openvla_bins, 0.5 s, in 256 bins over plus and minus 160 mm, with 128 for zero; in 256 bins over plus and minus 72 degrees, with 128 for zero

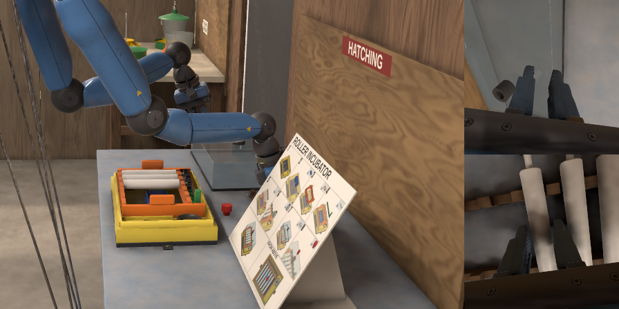R 132 133 2011, 26 91 32, 18 28 -94, 31. L -82 -82 2236, 31 87 38, -95 27 16, 22. Base. Camera 710, 5 -96 -28

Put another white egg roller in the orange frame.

128 125 127 128 128 128 45 128 128 128 128 128 128 58 128 128 128
